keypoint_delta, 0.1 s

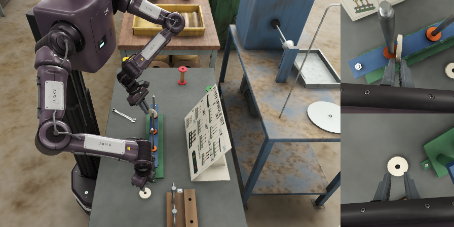R -90 1051 598, -1 100 1, 43 0 90, 24. L -98 993 983, 46 86 -24, -46 0 -89, 8. Base. Camera 1124, 1 72 70, 100 -2 0

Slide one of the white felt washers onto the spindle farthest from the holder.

R500500500 L498499498502500504498500496 B500500500
